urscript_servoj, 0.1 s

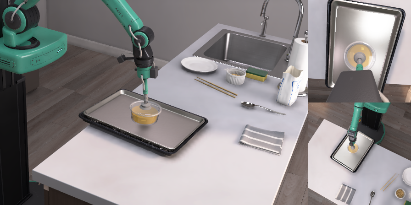R joints -8 30 20 84 1 38 -1, 566 75 66, 13 2 -99, 14 -99 -1, 40. Torso joints 792. Camera 1167 -1298 886, -34 82 -47, 90 43 9
servoj([-0.1415, 0.5272, 0.3525, 1.4631, 0.0125, 0.6658, -0.0091])
rq_move(0)
set_torso([0.792])

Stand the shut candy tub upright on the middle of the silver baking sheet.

servoj([-0.1397, 0.4549, 0.3365, 1.4993, 0.0129, 0.7154, -0.0110])
